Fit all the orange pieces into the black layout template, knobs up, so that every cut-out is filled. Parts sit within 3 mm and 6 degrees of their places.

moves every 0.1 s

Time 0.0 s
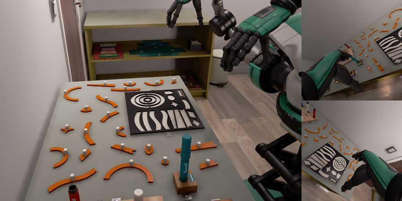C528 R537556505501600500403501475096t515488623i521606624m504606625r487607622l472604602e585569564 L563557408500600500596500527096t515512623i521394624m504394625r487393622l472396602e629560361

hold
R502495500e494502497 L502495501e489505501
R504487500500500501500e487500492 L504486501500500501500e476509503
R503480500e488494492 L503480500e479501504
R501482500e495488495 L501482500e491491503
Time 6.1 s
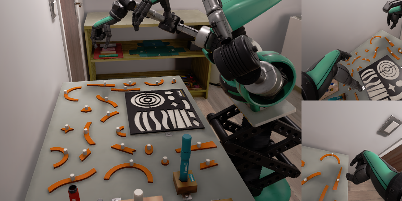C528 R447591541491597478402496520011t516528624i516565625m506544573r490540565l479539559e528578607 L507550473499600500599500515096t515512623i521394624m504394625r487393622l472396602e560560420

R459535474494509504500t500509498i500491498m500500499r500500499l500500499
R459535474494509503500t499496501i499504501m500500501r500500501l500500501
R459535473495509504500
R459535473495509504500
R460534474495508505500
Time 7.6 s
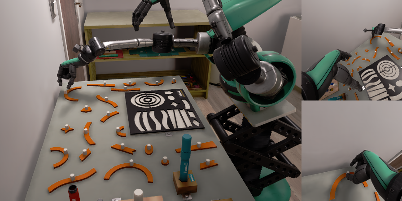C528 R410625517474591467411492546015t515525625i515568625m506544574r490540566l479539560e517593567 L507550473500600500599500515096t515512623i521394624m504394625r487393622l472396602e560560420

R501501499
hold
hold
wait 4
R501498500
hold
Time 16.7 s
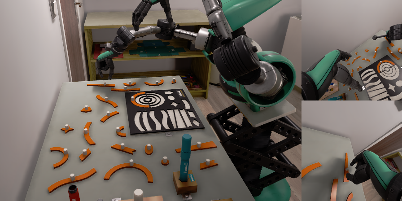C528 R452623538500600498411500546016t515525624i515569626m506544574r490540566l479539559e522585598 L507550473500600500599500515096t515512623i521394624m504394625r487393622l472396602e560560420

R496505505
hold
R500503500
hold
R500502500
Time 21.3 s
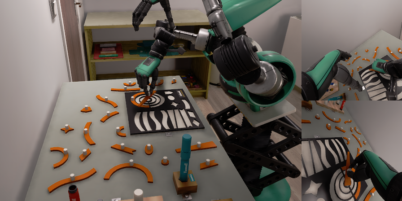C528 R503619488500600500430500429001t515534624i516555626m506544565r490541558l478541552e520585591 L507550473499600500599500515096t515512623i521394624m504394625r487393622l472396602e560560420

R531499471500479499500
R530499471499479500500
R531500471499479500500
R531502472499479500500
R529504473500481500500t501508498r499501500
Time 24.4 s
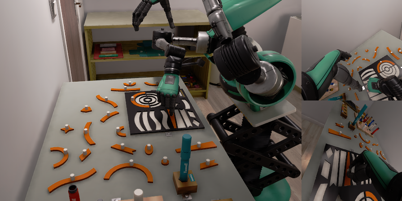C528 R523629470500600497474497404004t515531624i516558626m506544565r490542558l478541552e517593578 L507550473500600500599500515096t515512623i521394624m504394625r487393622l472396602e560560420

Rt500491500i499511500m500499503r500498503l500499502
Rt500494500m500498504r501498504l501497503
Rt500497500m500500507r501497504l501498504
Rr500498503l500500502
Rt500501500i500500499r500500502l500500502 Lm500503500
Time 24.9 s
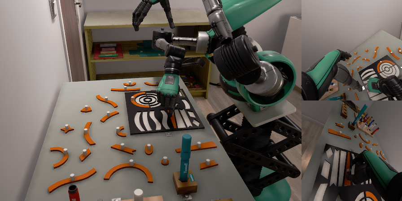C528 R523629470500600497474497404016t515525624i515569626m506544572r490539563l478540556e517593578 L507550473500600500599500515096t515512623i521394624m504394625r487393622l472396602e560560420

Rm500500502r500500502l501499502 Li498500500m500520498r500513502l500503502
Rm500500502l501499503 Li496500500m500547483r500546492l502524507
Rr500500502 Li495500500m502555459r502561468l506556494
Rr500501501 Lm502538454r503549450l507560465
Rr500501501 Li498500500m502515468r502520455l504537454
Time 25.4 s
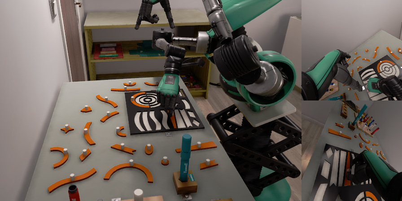C528 R523629470500600497474497404015t515525624i515568625m506544574r491539565l479539559e517593578 L507550473500600500599500515072t515512623i516396624m506455582r490460582l478460584e560560420

Lr501504476l501509465
Lm500501496
R500499500 Lt500499500i500501500r500500497l501499495
R500493501 L496504499t500494501i500507501
R500484503500501500500 L489511496t500489501i500511501e504501495
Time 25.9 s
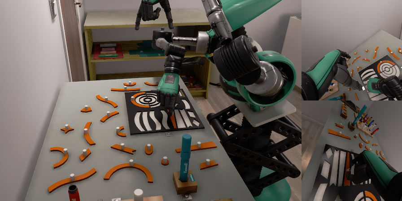C528 R523627470500600497473497404015t515525624i515568625m506544574r491540565l479539559e517592578 L506551472499600500599500515065t515508624i516400625m506457574r490460566l479461560e560560420

R498479517500503500500 L477521493500499500500t500485501i500514501e509501491
R497480535500507500500 L468530489t500487500i500514500e506505490
R495484551501510500500 L461536487500499500500t500488500i500513500e498513492
R494488558501511499500 L457539487500499500500t500487500i500512500
R494493561501512499500 L456541486500498500500t500486500i500513500
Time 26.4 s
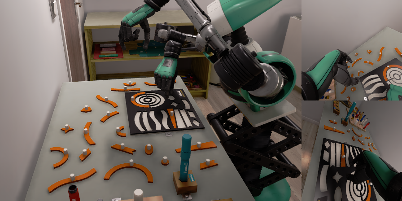C528 R521619491500600497460497408015t515525624i515568625m506544574r491540565l479539559e520589594 L488568466500600500599500517033t515487624i516421625m506457574r490460566l479461560e561564416

R494493561501512499500 L456541486t500489500i500512500
R494493561501512500500e529499555 L457540486500498501500t500491500i500505500
R494493561501512500500e535499555 L457540486t500493500i500504500
R494494561501512499500 L457540486500498501500t500498500i499503500
R494494561501512499500 L456540486i500501500
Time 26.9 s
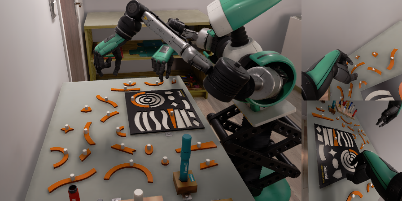C528 R518616521499600497442498419015t515525624i515568625m506544574r491540565l479539559e536590622 L466588459500600500598500519017t515476624i515431625m506457574r490460566l479461560e554573417

R493494561501511499500 L456540486500498501500t501490498i501511498m500500499r500499498l500500499
R493493561502511500500 L456540486t500499500i500501500m500499500r500499500l500500499
R493493562502512499500 L456540487500499501500t500492498i500508498m500500499r500500499
R493493562501512499500 L456540486500498501500t499504501i499496501m500500501r500500501l500500501
R493494562501512499500 L457539486
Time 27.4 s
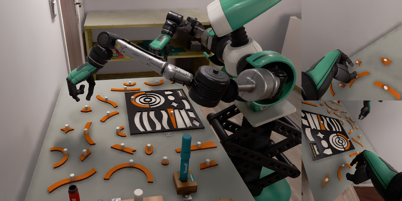C528 R515613552499600499427499432015t515525624i515568625m506544574r491540565l479539559e562592641 L444608452500600500598500522011t515472624i515435625m506457574r490460565l478461559e545582425

R493494561501512500500 L459539487
R493494561501512500500 L465535490499499501500
R493493561501512500500e547506508 L474529493
R493493561501512500500 L485519496
R493493559501512500500 L493512498
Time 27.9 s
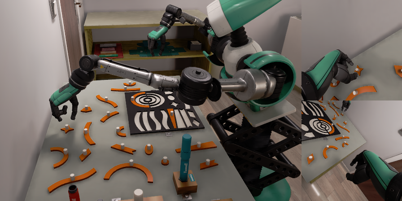C528 R511610582500600500414500449015t515525624i515568625m506544574r491540565l479539559e588595647 L431623447500600499597500523015t515475625i515432626m506457574r490460566l478461560e538589439

R494494554501511499500 L497505499
R495495547501509499500 L499503500
R496497536501507500500e512505499
R497498525501505500500e501513500 L501501501
R498498514e495516501
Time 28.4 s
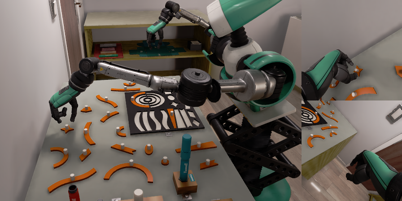C528 R509608601501600500408501461015t515525624i515568625m506544574r491540565l479539559e597598647 L430625447500600499597500523015t515475625i515432626m506457574r490460566l478461560e537590439

R499498507501501500500e493510500 L500500500
Re496504500 L500500500
hold
hold
hold
hold
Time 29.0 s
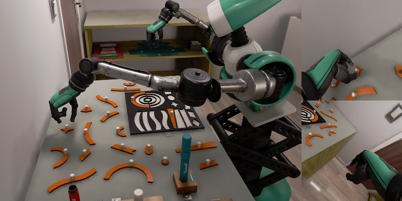C528 R509608603501600501408501461015t515525624i515568625m506544574r491540565l479539559e595600647 L430625447500600499597501523015t515475625i515432626m506457574r490460566l478461560e537590439

L500507499t500495500i500504500
L500513499t500494500i500505500
L500515498t500494500i500506500
R500499500 L500509499t500495500i500506500
L500505500t500495500i500506500
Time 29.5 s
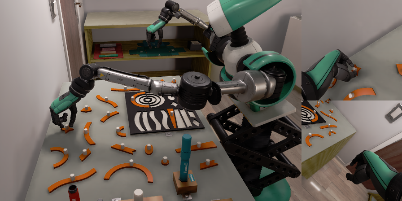C528 R509608603501600501408501461015t515525624i515568625m506544574r491540565l479539559e595600647 L430630447500600499597500523004t515467625i515439626m506457574r490460566l478461560e538592438

Lt500495500i501506500
Lt500495500i501506500
Lt500498499i500503499
Lt501494498i501507497m500500498r500500498l501500498
Lt501492497i501508497m500500497r500500497l501500497
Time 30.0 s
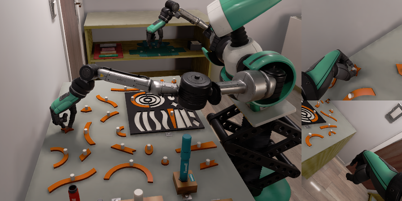C528 R509608603501600501408501461015t515525624i515568625m506544574r491540565l479539559e595600647 L430630447500600499597500523000t515465625i516443626m506457573r490460565l479461559e538592438

Lt501491497m500500497
Lm500500497r500500497l501500497
Lt501492498m500500497r500500497
Li502508497m500500497l500500498
Lm500500497r500500497l500500498
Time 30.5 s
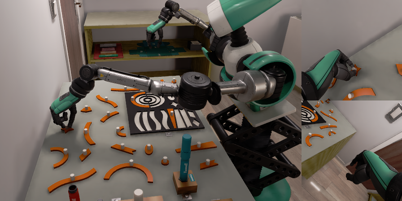C528 R509608603501600501408501461015t515525624i515568625m506544574r491540565l479539559e595600647 L430630447500600499597500523000t515465624i516443626m506456569r490460561l479461555e538592438

hold
Lm500500497r500499498l500499498
hold
L501498500
L501490500i500508498m500499499r500499499l500499499
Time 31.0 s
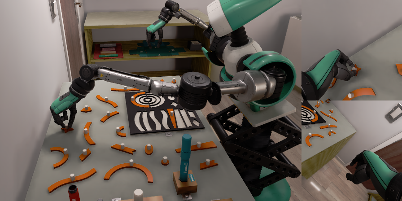C528 R509608603501600501408501461015t515525624i515568625m506544574r491540565l479539559e595600647 L430630447500600499597500523000t515465624i517443625m506456565r490459558l479460553e538592438

L503480501
L516473507500499500500e508485483
L532473514500498500500
L546481519500497500500
L554490523500496500500
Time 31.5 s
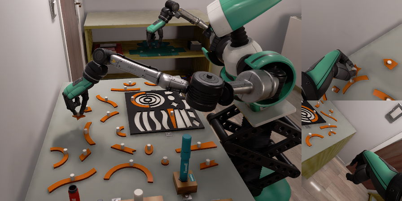C528 R509608603501600501408501461015t515525624i515568625m506544574r491540565l479539559e595600647 L443619453499600499597502526000t515465624i516443626m506455565r490458558l478459552e543587427

L557497525500496499500e524497466
L558499526500496499500e521497473
L558500526500497499500e519497478
L558500526500497499500e516498483
L558500525500496499500e514498486
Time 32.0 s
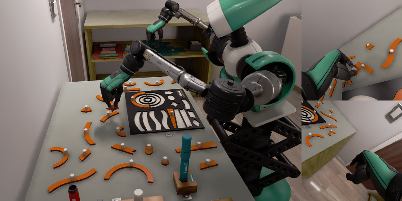C528 R509608603501600501408501461015t515525624i515568625m506544574r491540565l479539559e595601647 L471619466498600499595502532000t515465624i516443626m506455565r490458558l478459552e554586413

L557499525500496499500e511496490
L557499525500496499500e508494494
L557500526500497499500
L558499526500497499500
L558500525500497499500
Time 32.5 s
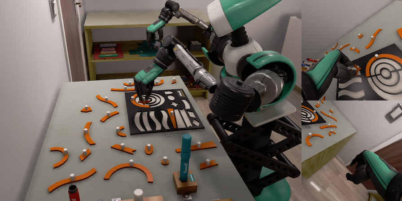C528 R509608603501600501408501461015t515525624i515568625m506544574r491540565l479539559e595600647 L500618478497600499593503538000t515465624i516443626m506455565r490458558l478459552e558584410

L557499525500496499500e497485506
L556500526500496499500e497470513
L553502525499496499500e500461515
L548505522499497499500e501458517
L533513514e502469514
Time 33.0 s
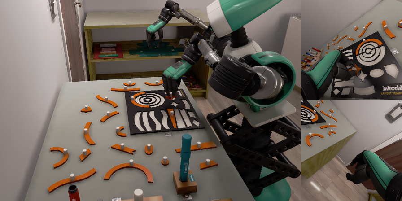C528 R509608603501600501408501461015t515525624i515568625m506544574r491540565l479539559e595601647 L525620490497600498590504543000t515465624i516443626m506455565r490458558l478459552e557571416

L518514507
L507515502
L502509501
L500505501
hold
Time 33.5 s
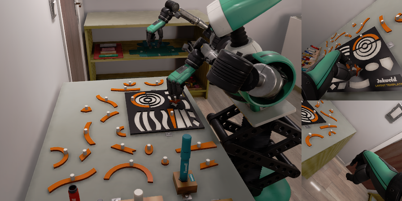C528 R509608603501600501408501461015t515525624i515568625m506544574r491540565l479539559e595600647 L528625491498600498590503543000t515465624i516443626m506455565r490458558l478459552e556568418

hold
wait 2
L500502500
L501504500501500501500
L501506501501501502500
L501505501
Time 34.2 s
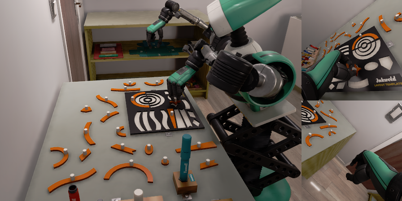C528 R509608603501600501408501461015t515525624i515568625m506544574r491540565l479539559e595600647 L528627492497600499590503543000t515465624i516443626m506455565r490458558l478459552e556569418

L500504501500501501500
L500504500
L500504500
L501504500
L500499500
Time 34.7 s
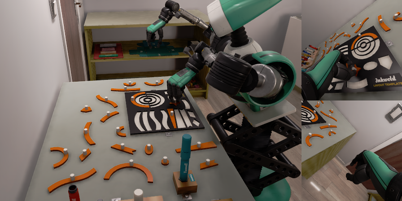C528 R509608602501600501408501461015t515525624i515568625m506544574r491540565l479539559e595600647 L528628492496600499591505542000t515464624i516443626m506455565r490458558l478459552e556569418

Lt502493498
hold
hold
hold
hold
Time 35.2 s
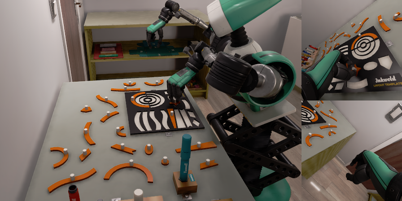C528 R509608603501600501408501461015t515525624i515568625m506544574r491540565l479539559e595600647 L528628492496600499591504542000t515464624i516443626m506455565r490458558l478459552e556569418

L501499500498500502500
L501499500496501505500
L501501501495501505500
L500502501
L500503501
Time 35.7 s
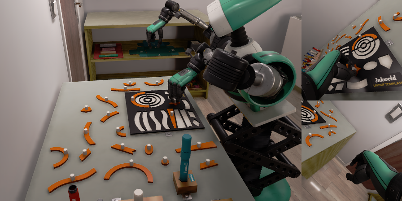C528 R509608603501600501408501461015t515525624i515568625m506544574r491540565l479539559e595600647 L528628492491599494591511541000t515464624i516443626m506455565r490458558l478459552e554568421

L500502500
hold
hold
hold
hold
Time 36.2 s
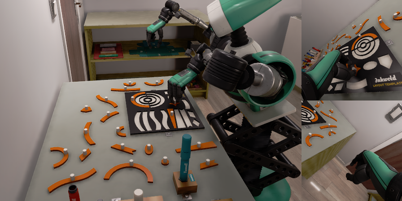C528 R509608603501600501408501461015t515525624i515568625m506544574r491540565l479539559e595600647 L528629492491599494591511541000t515464624i516443626m506455565r490458558l478459552e554568421

L500499500t501496499i501505499
L500498500t500499500i500501500
Lt500501500i500499500
Lt500502500i500498500
Lt500502500
